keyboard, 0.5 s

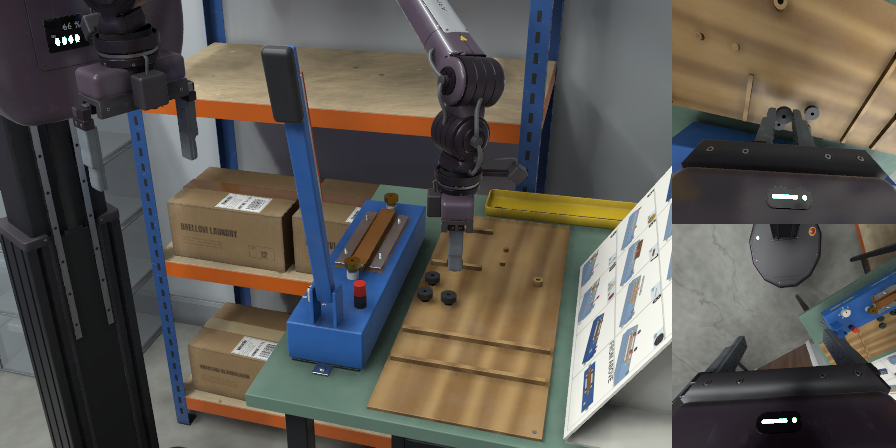R -232 352 843, 0 100 0, 72 0 69, 110. L 167 624 1073, 0 100 -1, -13 -1 -99, 22. Base. Camera 676, -1 46 89, 100 3 0

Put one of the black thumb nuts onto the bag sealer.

L> a6 r60 w7 i1 q61 x9
